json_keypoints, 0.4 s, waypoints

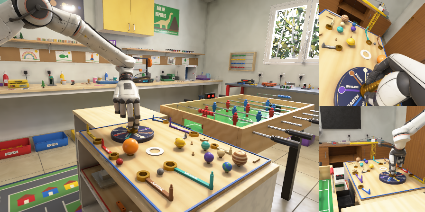R 662 56 843, 1 0 -100, -39 -92 0, 18, tips 21 48 176, 34 86 177, 9 87 178, -14 59 80, -31 59 73. Base. Camera 292 -677 1101, 56 80 -21, 82 -57 2
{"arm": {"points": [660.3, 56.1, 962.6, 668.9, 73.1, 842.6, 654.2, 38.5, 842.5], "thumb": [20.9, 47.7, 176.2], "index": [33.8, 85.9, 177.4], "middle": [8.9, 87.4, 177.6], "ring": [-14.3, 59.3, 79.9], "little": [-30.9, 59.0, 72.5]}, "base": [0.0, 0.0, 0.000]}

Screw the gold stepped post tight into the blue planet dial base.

{"arm": {"points": [662.0, 52.6, 961.6, 673.1, 56.6, 841.6, 650.9, 50.0, 841.6], "thumb": [24.7, 73.7, 167.2], "index": [31.9, 75.5, 173.6], "middle": [8.3, 74.6, 172.4], "ring": [-14.3, 60.7, 79.0], "little": [-30.3, 58.9, 72.2]}, "base": [-0.2, 0.5, 0.000]}
